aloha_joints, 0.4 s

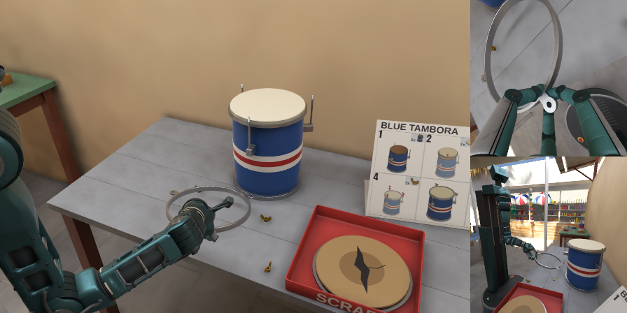R joints 35 -5 112 59 -69 119, 455 -84 99, 44 19 -88, -80 -35 -48, 0, tips 0 -13 153, 3 2 145, -4 2 144. Torso joints 634. Base. Camera -146 -525 831, 73 40 -55, 46 -89 -4
[0.616, -0.090, 1.954, 1.024, -1.207, 2.071, 0.00, 0.000, -0.013, 0.153, 0.003, 0.002, 0.145, -0.004, 0.002, 0.144, 0.634, 0.000, 0.000, 0.000]

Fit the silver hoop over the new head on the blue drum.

[0.631, -0.081, 2.044, 1.024, -1.258, 2.148, 0.22, 0.000, 0.024, 0.126, -0.025, -0.014, 0.118, 0.019, -0.011, 0.122, 0.634, 0.000, 0.000, 0.000]
